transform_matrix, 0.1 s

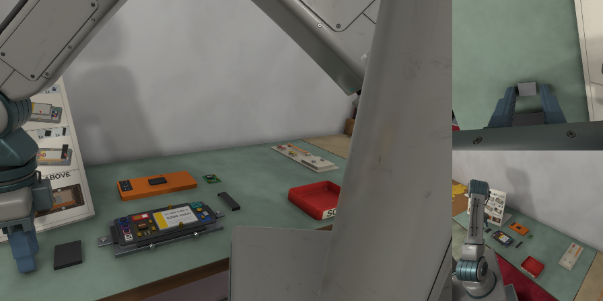R 142 526 17, 1 -1 -100, 88 48 1, 31. Base. Camera -197 232 325, 94 1 -34, 3 -100 5
matrix: -0.483 0.876 0.013 0.142 0.876 0.483 -0.009 0.526 -0.014 0.007 -1.000 0.017; gripper: 0.031
base: 0.000 0.000 0.000

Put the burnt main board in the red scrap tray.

matrix: -0.444 0.896 0.000 0.144 0.896 0.444 -0.015 0.523 -0.014 -0.007 -1.000 0.029
